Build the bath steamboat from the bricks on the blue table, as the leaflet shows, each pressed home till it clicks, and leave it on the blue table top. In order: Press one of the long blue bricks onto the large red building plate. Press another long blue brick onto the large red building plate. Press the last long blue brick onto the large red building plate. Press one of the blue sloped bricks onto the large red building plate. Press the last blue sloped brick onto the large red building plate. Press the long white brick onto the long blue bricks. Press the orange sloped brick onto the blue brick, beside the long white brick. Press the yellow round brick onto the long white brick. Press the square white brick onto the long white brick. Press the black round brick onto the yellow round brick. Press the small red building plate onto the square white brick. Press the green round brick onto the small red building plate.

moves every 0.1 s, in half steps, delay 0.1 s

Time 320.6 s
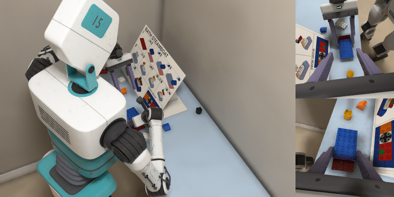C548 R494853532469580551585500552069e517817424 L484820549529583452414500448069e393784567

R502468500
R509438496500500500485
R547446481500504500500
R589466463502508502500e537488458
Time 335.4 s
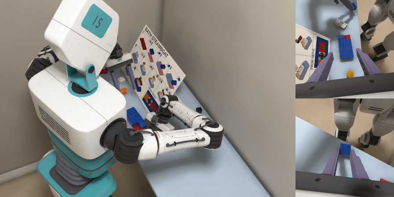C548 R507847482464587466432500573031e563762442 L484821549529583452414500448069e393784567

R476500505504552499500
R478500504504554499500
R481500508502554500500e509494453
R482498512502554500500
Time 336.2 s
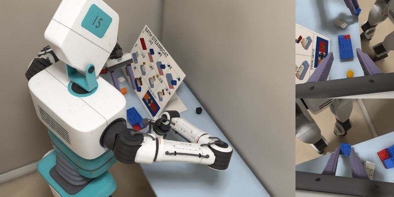C548 R499847487453588506508497600031e567762422 L484821549529583452414500448069e393784567

R500496541501554504500
R503494546501554506500
R508494553502554508500
R509492557502554508500
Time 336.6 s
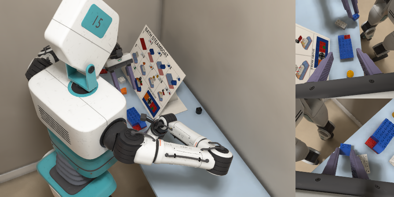C548 R498846496457586526548497588031e567764418 L484821549529583452414500448069e393784567

R509490557503552506500e494518509
R509490555503550506500e494520511
R507492546503540506500
R506492533503528504500
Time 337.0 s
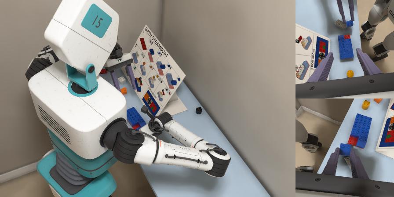C548 R500844508466584543578499563031e565769420 L484821549529583452414500448069e393784567

R503494518
R501498506500504500500
R502500500
hold
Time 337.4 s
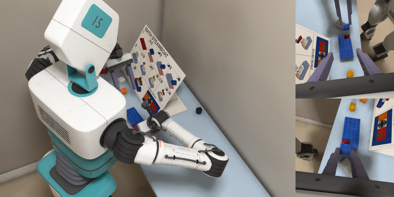C548 R501843513471583548585500552031e564771421 L484821549529583452414500448069e393784567

hold
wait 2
R500502498
hold
hold
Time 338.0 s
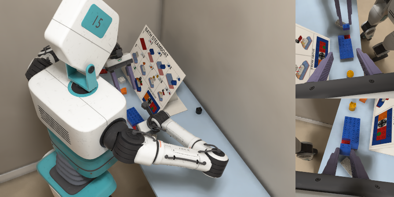C548 R501843513471583548585500552031e564771421 L484821549529583452414500448069e393784567

hold
R491510516
R482522532
R480526532
R483526526
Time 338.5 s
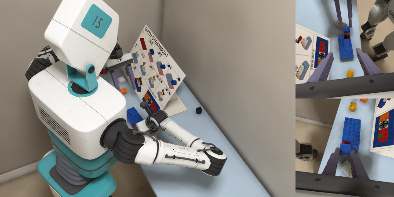C548 R499845516471583548585500552031e563774425 L484821549529583452414500448069e393785567

R491524516
R498520509
R501514504
R502510502
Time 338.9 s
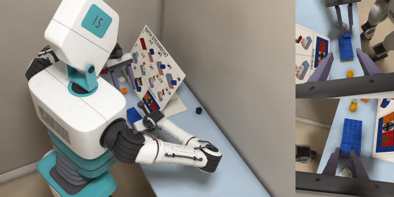C548 R497851520471583548585500552031e561778429 L484821549529583452414500448069e393784567

hold
hold
hold
R500500500500500500510
R500500500500500500506
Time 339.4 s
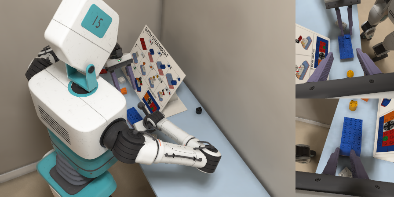C548 R497852520471583548585500552031e561778429 L484821549529583452414500448069e393784567

hold
hold
hold
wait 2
R497476505
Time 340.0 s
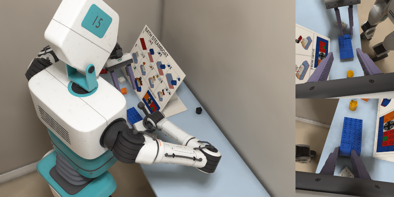C548 R497852520471583548585500552037e561778429 L484821549529583452414500448069e393785567

R492456512500500500463e507478517
R486468521
R483490526
R487498519
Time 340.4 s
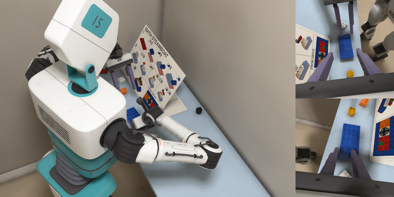C548 R495846523471583548585500552037e561776433 L484820549529583452414500448069e393784567

R497500507
R500508500
R500514500
R500514498
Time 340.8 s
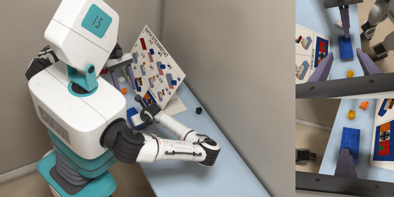C548 R494846525471583548585500552000e560777435 L484821549529583452414500448069e393784567

R502514498498500500500
R501518496
R501522494496500499500
R503528493
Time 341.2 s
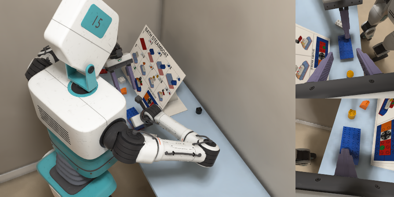C548 R494847525471582548585500552000e560777435 L484820549529583452414500448069e393784567

R502532491
hold
hold
R504542489489502498500
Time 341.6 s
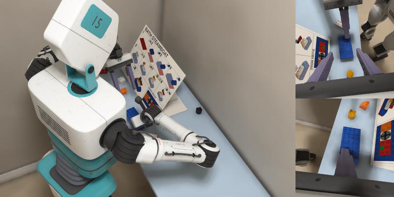C548 R494847525470582549585499552000e560777435 L484820549529583452414501448069e393784567

R506550487
R506552487
R505552485489502496500
hold
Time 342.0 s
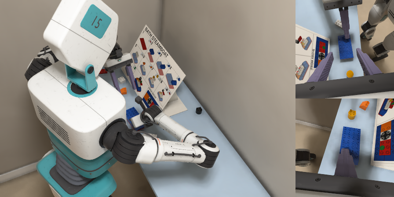C548 R494847525470582549585500552000e560778434 L484820549529583452414501448069e393784567

hold
R505558485
R507564482487502496500
R507566482485502497500
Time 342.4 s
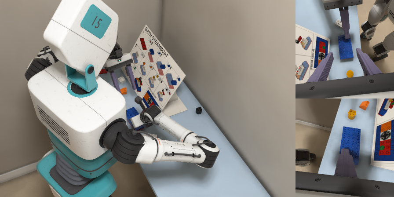C548 R494847525471582549585499552000e560778435 L484820549529583452414501448069e393784567

hold
hold
R504530491491500498500
R502498498496500499500e503490507
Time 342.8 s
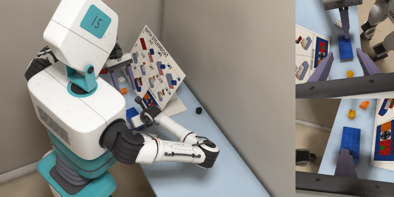C548 R494847525471582549585499552000e560778435 L484820549529583452414501448069e393784567

R500472500498500500500
R498452502
R500466500
hold
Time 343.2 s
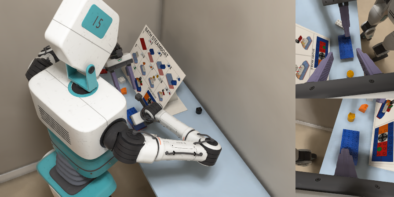C548 R494842525470582548585500552000e561775435 L484820549529583452414500448069e393785567

hold
hold
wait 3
R500500502
hold
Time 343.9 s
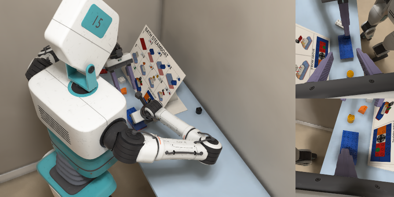C548 R494840525470583548585500552000e561774435 L484820549529583452414500448069e393784567

hold
R500502500
hold
R503504493
R509510482
R514518475
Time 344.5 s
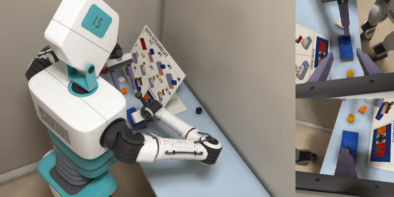C548 R494841525471583548585500552000e561774435 L484820549529583452414500448069e393784567

R517528472
R515538473
R512540479
R508536486
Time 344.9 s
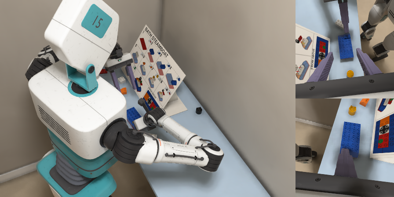C548 R498846519470583548585500552000e562775428 L484820549529583452414500448069e393784567

R503526495
R498516500
R497506505
R495502507
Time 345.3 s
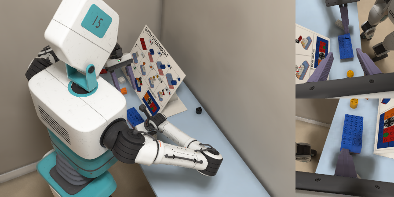C548 R498852518470583548585500552000e561778426 L484821549529583452414500448069e393784567

R496502509
hold
R498500502
hold
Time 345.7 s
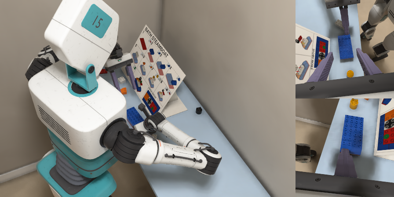C548 R498853519470583548585500552000e561779428 L484821549529583452414500448069e393784567

hold
hold
R495474507e505484515
R489452516
R483464530
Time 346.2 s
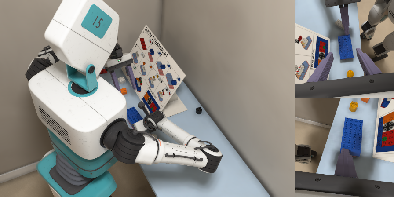C548 R497849520470582548585500552000e561777429 L484821549529583452414500448069e393785567

R480488536
R488498525
R496502509
R500508500
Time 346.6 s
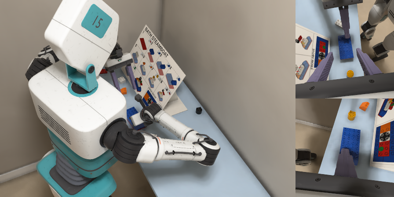C548 R494846526470583548585500552000e560776436 L484821549529583452414500448069e393785567

R500512498
R502514498498500498500
R502514498
R503516495
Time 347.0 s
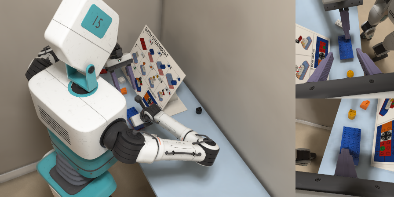C548 R494847526471583548585500552000e560777436 L484820549529583452414500448069e393785567

R503520493496500499500
R503522493
R503524493
R503524493496502499500
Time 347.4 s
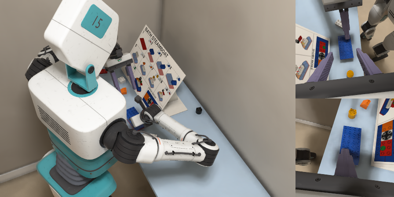C548 R494848526471583548585500553000e559778436 L484820549529583452414500448069e393785567

hold
R503524493
hold
R503522493
R502510498498500498500
R500498500500500500500
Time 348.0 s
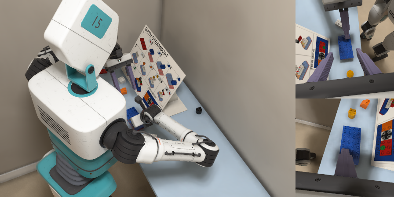C548 R494848526471583548585500552000e560778436 L484821549529583452414500448069e393785567

R498496502
hold
hold
R500498500
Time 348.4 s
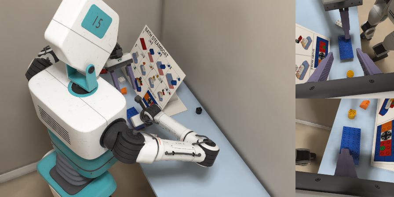C548 R494848526471583548585500552000e560778436 L484820549529583452414500448069e393785567

hold
hold
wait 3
R510480498498490500500
R521462494498478502540
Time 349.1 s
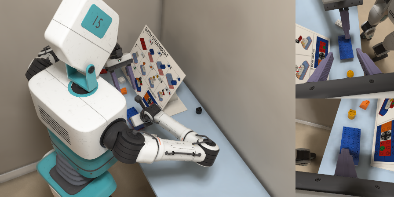C548 R494847526471583548585500552000e560778436 L484821549529583452414500448069e393785567

R537466489499464504540
R550478482499454504540
R552490474498448502540
R547504458500444502540
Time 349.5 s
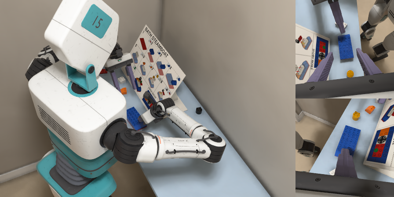C548 R502841523458583538570502572000e564767433 L484821549529583452414500448069e393785567

R547508446505442503531
R551508439505444503500
R545508447505454503500
R533508459505466503500
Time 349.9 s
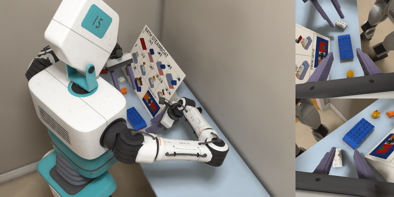C548 R511841514446581521539502592054e565767429 L484821549529583452414500448069e393785567

R518508476502482502500
R507504493
hold
hold
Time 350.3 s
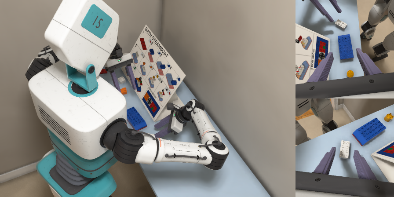C548 R517843506441580511519500598054e565768427 L484821549529583452414500448069e393785567

hold
R488518502
R474534505
R471540506
R473538505
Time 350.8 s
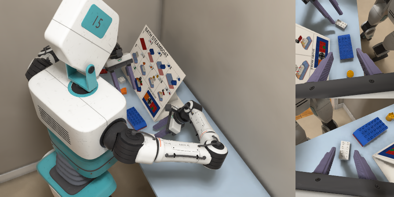C548 R515847507441580511519500598054e564770429 L484821549529583452414500448069e393785567

R478532504
R484522503
R492510502
hold
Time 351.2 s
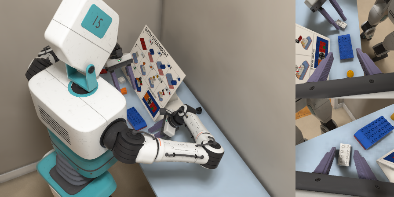C548 R510853508441580511519500598054e562774431 L484821549529583452414500448069e393785567

hold
R500500500500500500460
R500500500500500500460
R500500500500500500460
hold
R500500500500500500460
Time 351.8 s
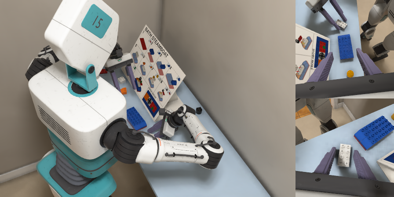C548 R509854508441580511519500598042e562774431 L484821549529583452414500448069e393785567

R500500500500500500490
R500500500500500500490
R500500500500500500490
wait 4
R495474507500508500500
R489446516500520500500e514468487
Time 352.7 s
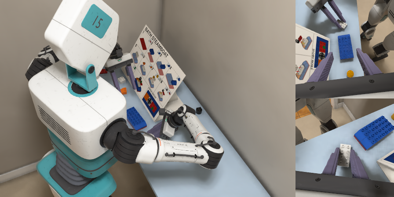C548 R509853508441580511519500598030e562774431 L484821549529583452414500448069e393785567

R481436530500538500500
R475440539500552500500
R472450544500556500500
R470462546500558502500
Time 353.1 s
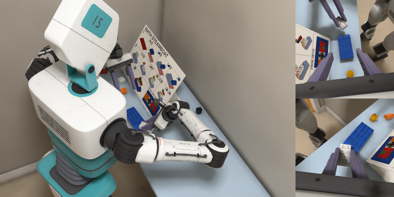C548 R505840515448580529549500587030e565767428 L484821549529583452414500448069e393784567

R470478546500558502500
R472490544500554502500
R475502541500542502500
R480510534500530502500
